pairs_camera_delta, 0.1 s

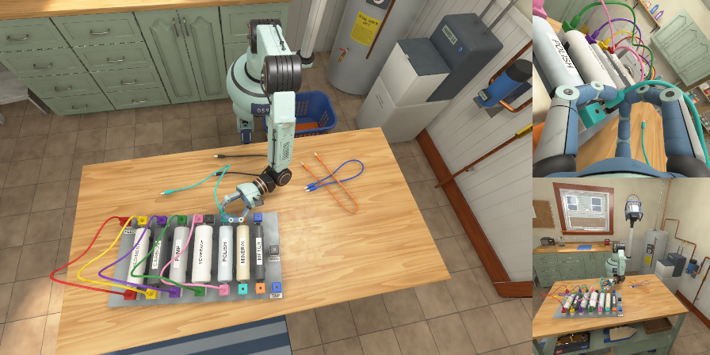R -153 124 856, -79 55 -26, -58 -81 4, 9, tips 0 -15 134, 8 8 132, -5 9 132. Base. Camera 937, 4 -44 -90

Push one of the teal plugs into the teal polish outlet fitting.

position x=+0 y=+0 z=+0 rotation rx=+0.0 ry=+0.0 rz=+0.0 grip=-9 thumb thumb_x=+0 thumb_y=+13 thumb_z=-8 index index_x=-10 index_y=-10 index_z=-9 middle middle_x=+8 middle_y=-11 middle_z=-9
